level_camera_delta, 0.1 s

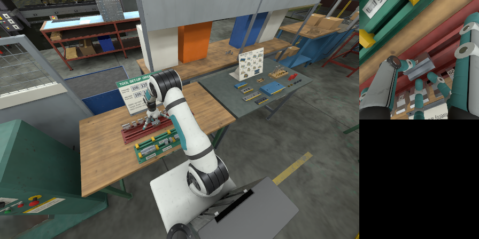R -202 807 609, 0 100 0, -47 1 88, 38, tips 0 -26 147, 111 -36 131, 16 22 147, -16 22 147, -113 -37 129. Camera 877, 0 79 61, 100 0 0

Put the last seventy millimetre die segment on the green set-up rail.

R500513501500500500495t500504500i501499499m498497500r502497500l500500500
